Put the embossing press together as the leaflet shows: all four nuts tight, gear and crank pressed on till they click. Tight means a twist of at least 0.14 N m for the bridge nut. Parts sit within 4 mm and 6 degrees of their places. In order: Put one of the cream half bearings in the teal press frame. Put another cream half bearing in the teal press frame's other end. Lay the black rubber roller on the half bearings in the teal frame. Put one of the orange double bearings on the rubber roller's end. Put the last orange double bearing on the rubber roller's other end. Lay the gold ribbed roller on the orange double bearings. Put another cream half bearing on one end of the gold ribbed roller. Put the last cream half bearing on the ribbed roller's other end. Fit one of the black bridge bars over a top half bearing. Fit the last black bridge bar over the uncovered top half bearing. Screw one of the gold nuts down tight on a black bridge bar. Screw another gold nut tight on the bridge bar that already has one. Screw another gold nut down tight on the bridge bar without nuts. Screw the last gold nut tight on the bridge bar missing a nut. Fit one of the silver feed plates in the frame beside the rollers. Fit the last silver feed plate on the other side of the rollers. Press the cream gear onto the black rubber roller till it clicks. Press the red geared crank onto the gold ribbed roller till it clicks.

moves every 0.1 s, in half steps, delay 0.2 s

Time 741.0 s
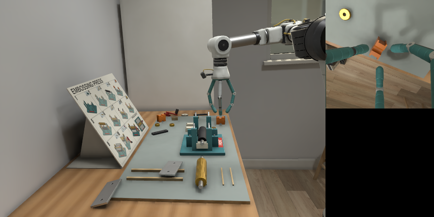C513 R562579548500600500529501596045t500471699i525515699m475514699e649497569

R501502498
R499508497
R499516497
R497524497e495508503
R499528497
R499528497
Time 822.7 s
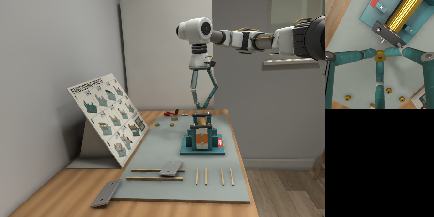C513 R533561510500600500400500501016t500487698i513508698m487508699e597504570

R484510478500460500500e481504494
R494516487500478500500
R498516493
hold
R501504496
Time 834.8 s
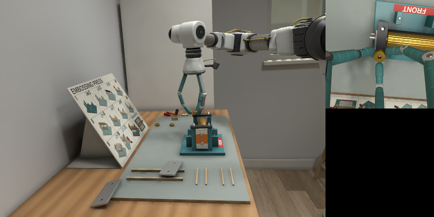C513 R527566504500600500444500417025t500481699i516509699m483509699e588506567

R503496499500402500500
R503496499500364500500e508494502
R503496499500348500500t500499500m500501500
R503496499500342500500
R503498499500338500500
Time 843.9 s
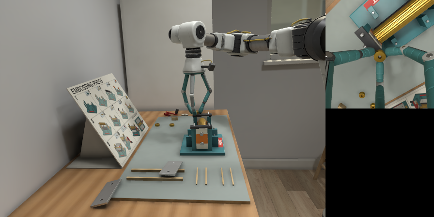C513 R528566504500600500405500470021t500484700i515509699m486508700e588507567

R501498496500588500500t500511496i488493495m513492495
R501496496500634500500
R503496497500654500500i488495496
R501496498499660502500t500511497i487495496m513491495
R503496499499662502500t500512496i485494495m515490494
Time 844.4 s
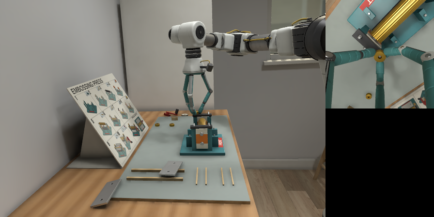C513 R527566504500600500400500501016t500485699i513506699m488508699e588506567

R503496499499662502500t500514495i483492493m517489492e508498502
R501496498500664500500i482492493m517488493
R501496498500664500500i482493493
R501496498500664500500e504496501
R503496499500664500500
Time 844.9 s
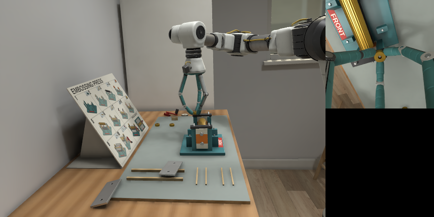C513 R527566504500600500457500590016t500486699i513506699m488508699e588506567

R503496499499664502500
R503496499500664500500
R503496499500662500500
R503496499500662500500e506496502
R503496497500662500500
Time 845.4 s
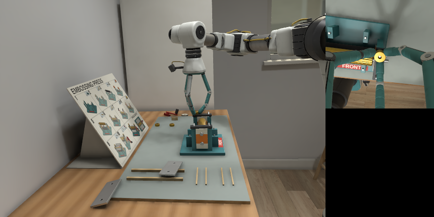C513 R527566504500600500563500578016t500486699i513507699m488507699e588506567

R503496497500664500500
R503496497500664500500i482493493m517487492
R503496497500664500500
R503496497500664500500
R503496497500664500500e506494502
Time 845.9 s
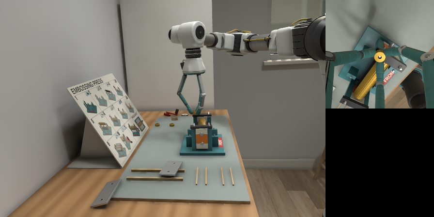C513 R527566504500600500598500478016t500486699i513507699m488507699e588506567

R501494496500664500500
R501494496500662500500
R501494496500662500500
R501496496500662500500
R501496498500654500500t500510496i486495495m513490494
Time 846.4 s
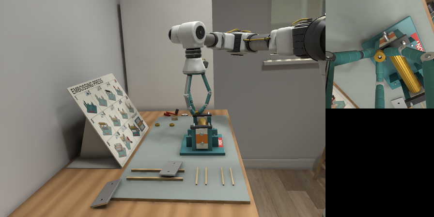C513 R527566504500600500523500403016t500486699i513507699m488507699e588505567

R501496498500612500500t500503499i495499499m504496499
R501496498500560500500t500499500i500501500m499500500
Rt500499500i501501500m498500500
Rt500499500i501501500m498501500
R503496497t500498500i501501500m498501500
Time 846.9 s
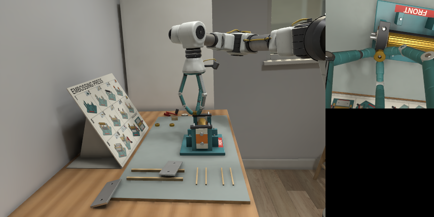C513 R527566504500600500446500416019t500484699i514507699m487508699e588506567

Rt500497500i502502500m497502500
hold
Rt500498500m497502500
R503498499500492500500i501501500
R503498499500454500500t500499500i501501500
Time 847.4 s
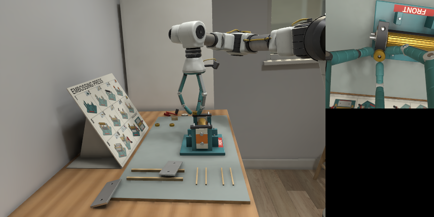C513 R527566504500600500445500416026t500481699i517509699m483510699e588506567

R503500499500408500500i501501500e508494502
R503500499502372501500t500499500
R503498499502356501500
R501496498502350501500
R503498499500348500500
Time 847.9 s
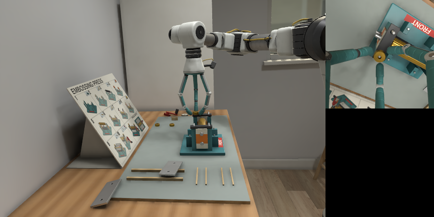C513 R528566504500600500490500400030t500479699i518512699m482511699e588505567

R501498498500346500500
R503498499500346500500
R503498499500346500500e508496502
R503498499500346500500
R501496498499346502500
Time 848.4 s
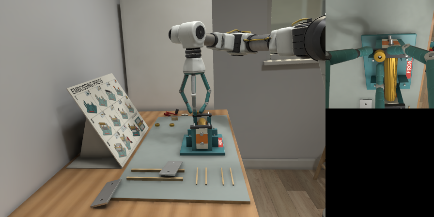C513 R528566504500600500581500442029t500479699i518511699m482511699e588506567

R501498496501346503500
R501498496501346503500
R503498497502346501500
R503496499500348500500
R502496501500348500500e508496502
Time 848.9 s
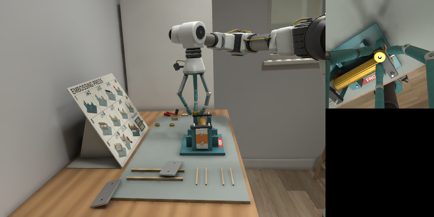C513 R527566504500600500591500542030t500479699i518510699m480509699e588506567

R504496501500346500500
R505496504502346501500m503507500
R503498499502346501500m501504500
R501498498502346501500m500501500
R501498496500346500500
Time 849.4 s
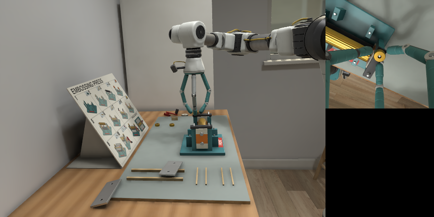C513 R528566504500600500509500600030t500479699i518510699m481510699e589506567

R503496499500346500500t500501500i498499500m502498500
R503498497500346500500t500504500i496498500m504497500e506498502
R503498499502354501500
R501498496502394501500t500504500i496498500m504498500
R503498499500446500500t500499500i499500500m501500500
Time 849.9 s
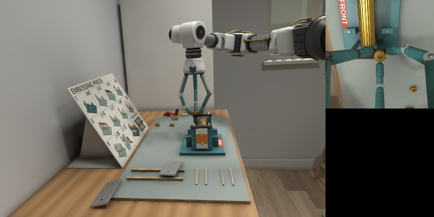C513 R528566504500600500418500557024t500481699i516509699m484509699e589507567

R501496498500516500500t500505499i493496498m507496498
R501496498500574500500t500511496i485491494m515491494
R503496497500614500500t500517494i478487490m522487490
R503498497500632500500m520488491
R503496497500636500500e504498501
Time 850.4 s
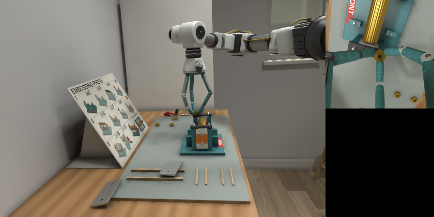C513 R527566504500600500412500547017t500485698i513507699m488507699e588506567

R501496496500638500500
R501496496500638500500i478489491
R501496498500640500500
R501496498499640502500e508498502
R501496498499640502500
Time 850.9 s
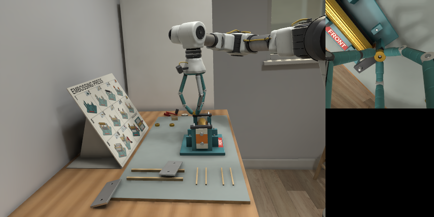C513 R528566504500600500486500599015t500485698i513507699m489507698e588506567

R501496498500640500500
R501496498500636500500
R501496498500624500500
R503496499500608500500e508494502
R503496499500598500500i477493491m519485491
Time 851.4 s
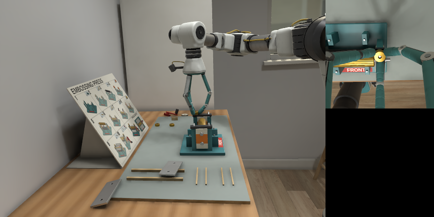C513 R527566504500600500572500569015t500486698i513506699m489508699e588506567

R503496499500592500500i476496491m517483491
R503496499500590500500
R503496499500590500500i476497491m517482491
R503496497500590500500
R501496496500588500500i476498491m516482491
